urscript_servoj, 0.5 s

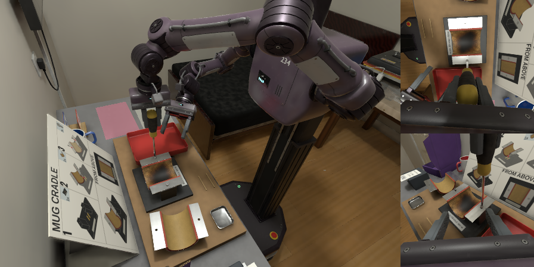R joints -14 45 -4 132 -41 -18 -132, 442 -100 169, 59 66 -46, 74 -67 -1, 70. L joints 127 -11 -128 71 -57 49 76, 524 -70 264, 0 0 -100, 99 -14 0, 29. Torso joints 783. Base. Camera 666 485 735, -37 -64 -67, -90 44 8
servoj([-0.2480, 0.7865, -0.0752, 2.3070, -0.7213, -0.3103, -2.2993]) # right
rq_move(94) # right
servoj([2.2215, -0.1974, -2.2352, 1.2349, -0.9983, 0.8473, 1.3281]) # left
rq_move(188) # left
set_torso([0.783])
set_base([0.000, 0.000, 0.0000])

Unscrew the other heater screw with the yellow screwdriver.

servoj([-0.2467, 0.7871, -0.0742, 2.3086, -0.7230, -0.3111, -2.2961]) # right
servoj([2.2474, -0.2100, -2.2730, 1.2476, -0.9361, 0.8791, 0.2033]) # left
rq_move(255) # left
set_base([0.000, 0.000, 0.0001])
